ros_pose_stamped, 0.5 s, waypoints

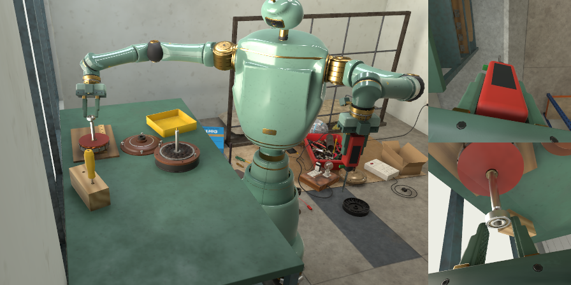R 457 -672 169, 54 22 -81, -38 93 0, 34. L 519 320 244, 1 0 -100, -40 92 0, 42. Base. Camera 1699 233 842, -84 -26 -47, -31 95 4
right_pose: {position: {x: 0.4573, y: -0.6722, z: 0.1695}, orientation: {x: -0.183, y: 0.934, z: 0.061, w: 0.300}}
right_gripper: {position: 0.0337}
left_pose: {position: {x: 0.5191, y: 0.3197, z: 0.2445}, orientation: {x: -0.205, y: 0.979, z: 0.000, w: 0.003}}
left_gripper: {position: 0.0419}
base: {forward: 0.0000, left: 0.0000, turn_left: 0.000}

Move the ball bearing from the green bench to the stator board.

right_pose: {position: {x: 0.4565, y: -0.6716, z: 0.1565}, orientation: {x: -0.183, y: 0.934, z: 0.061, w: 0.300}}
right_gripper: {position: 0.0268}
left_pose: {position: {x: 0.5188, y: 0.3195, z: 0.2456}, orientation: {x: -0.205, y: 0.979, z: -0.001, w: 0.003}}
left_gripper: {position: 0.0316}
base: {forward: -0.0001, left: 0.0000, turn_left: 0.000}
